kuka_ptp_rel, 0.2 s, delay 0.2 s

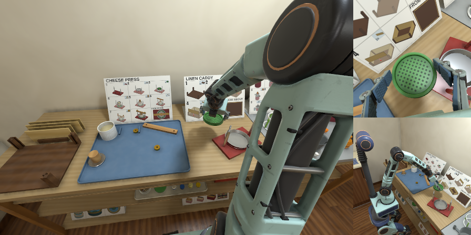R joints 31 16 23 118 126 -21 66, 571 -151 156, 51 -28 -82, -49 -87 -1, 104. Torso joints 285. Base. Head -7 40. Camera 5 125 632, 77 -9 -64, -12 -99 0

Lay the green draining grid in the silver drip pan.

PTP_REL {A1 16.91, A2 4.60, A3 12.96, A4 -1.48, A5 7.17, A6 0.59, A7 -19.88}
GRIP(99.7)
